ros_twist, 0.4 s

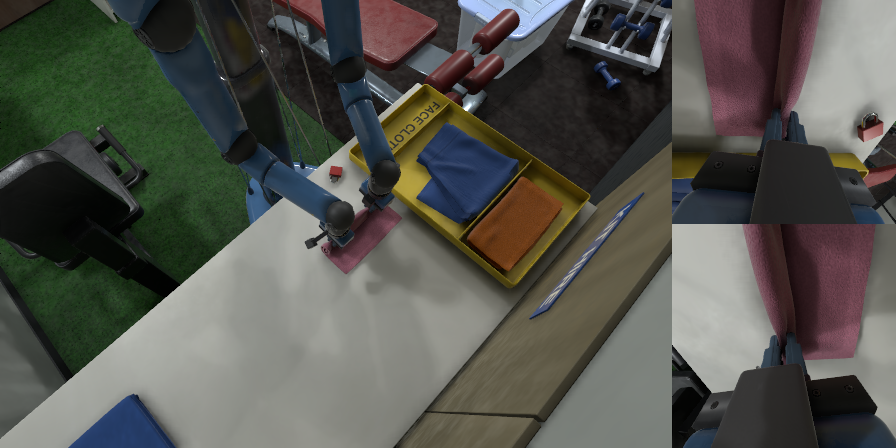R 412 -142 32, -15 0 -99, 99 0 -15, 11. L 412 20 32, -15 -4 -99, -99 1 15, 12. Base. Camera 783 -437 1206, -31 26 -91, 70 71 -4

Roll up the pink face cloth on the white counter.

right_twist: {linear: {x: 0.024, y: 0.000, z: 0.013}, angular: {x: 0.00, y: 0.42, z: 0.00}}
right_gripper: {position: 0.009}
left_twist: {linear: {x: 0.024, y: -0.002, z: 0.015}, angular: {x: 0.01, y: 0.41, z: 0.00}}
left_gripper: {position: 0.009}
cmd_vel: {linear: {x: 0.000, y: 0.000}, angular: {z: 0.000}}
